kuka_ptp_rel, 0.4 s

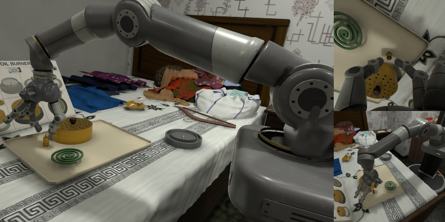R joints 2 69 -15 43 -9 82 -44, 808 -98 78, 0 0 -100, 99 14 0, 29, tips 0 -27 176, 30 125 157, 0 25 178, -30 124 157. Torso joints 503. Base. Camera 181 500 413, 28 -92 -28, -94 -32 12

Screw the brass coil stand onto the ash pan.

PTP_REL {A1 0.28, A2 2.06, A3 0.55, A4 0.39, A5 1.05, A6 -3.16, A7 1.01}
GRIP(28.9)
